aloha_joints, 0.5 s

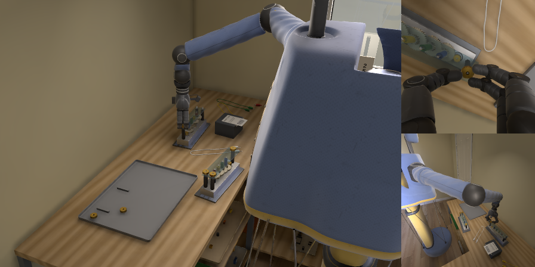R joints 86 67 -110 91 -66 -2 -1, 693 -611 114, 0 1 -100, -42 91 0, 14, tips 0 -23 158, 15 17 160, -15 11 160. Torso joints 852. Base. Camera -69 1045 1127, 32 -80 -50, -93 -38 1
[1.509, 1.171, -1.924, 1.591, -1.155, -0.035, -0.021, 0.09, 0.000, -0.023, 0.158, 0.015, 0.017, 0.160, -0.015, 0.011, 0.160, 0.852, 0.000, 0.000, 0.000]

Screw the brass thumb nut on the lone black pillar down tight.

[1.507, 1.180, -1.907, 1.602, -1.170, -0.041, 0.484, 0.00, 0.000, -0.008, 0.151, 0.015, 0.004, 0.154, -0.015, 0.001, 0.154, 0.845, 0.000, 0.000, 0.000]
